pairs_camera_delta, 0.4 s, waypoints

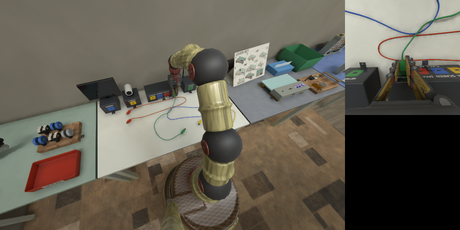R 17 -170 930, 1 56 83, -94 29 -19, 18. Base. Camera 745, 0 -54 -84

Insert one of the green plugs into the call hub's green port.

position x=-2 y=-6 z=+3 rotation rx=+0.5 ry=-0.1 rz=+0.1 grip=-9 | base forward=+0 left=+0 turn_left=+0.0
